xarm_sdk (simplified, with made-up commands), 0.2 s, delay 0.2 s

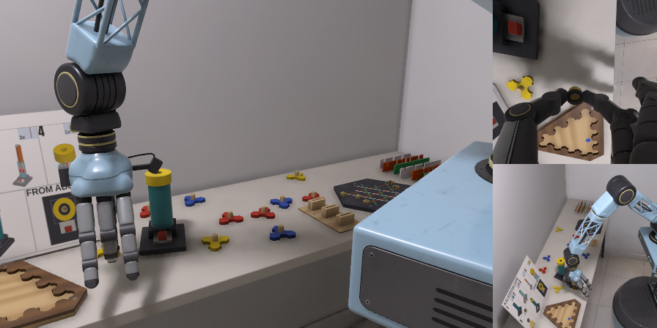R 656 181 73, -3 2 -100, -87 50 4, 20, tips 0 -23 175, 30 100 173, 0 20 177, -30 104 173. Camera 39 507 424, 64 -71 -30, -75 -66 -2
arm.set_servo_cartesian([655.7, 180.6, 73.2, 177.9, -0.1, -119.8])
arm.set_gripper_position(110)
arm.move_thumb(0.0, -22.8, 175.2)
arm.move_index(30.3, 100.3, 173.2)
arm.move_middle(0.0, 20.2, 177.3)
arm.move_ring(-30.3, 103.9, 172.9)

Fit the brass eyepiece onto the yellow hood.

arm.set_servo_cartesian([660.1, 171.3, 81.8, 178.1, -0.8, -119.3])
arm.set_gripper_position(29)
arm.move_thumb(0.0, -8.1, 169.2)
arm.move_index(30.3, 94.3, 176.2)
arm.move_middle(0.0, -2.5, 168.5)
arm.move_ring(-30.3, 108.7, 170.0)
